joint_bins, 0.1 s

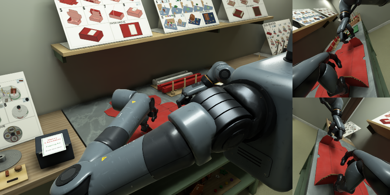R joints 10 32 -17 129 52 -76 -13, 487 -95 68, 9 15 -98, 54 83 17, 15, tips 21 27 104, 26 74 109, 6 44 75, -13 40 67. L joints 20 66 -33 131 67 -48 -2, 489 116 68, 11 -15 -98, -53 83 -18, 15, tips 20 -27 104, 26 -74 109, 6 -44 75, -13 -40 67. Torso joints 636. Base. Camera -172 525 555, 77 -47 -42, -54 -84 -5

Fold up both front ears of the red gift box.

126 123 120 132 109 129 143 57 128 126 128 128 128 128 128 128 128 128 128 128 124 120 125 133 101 122 151 55 127 129 128 128 128 128 128 128 128 128 128 128 128 128 128 128
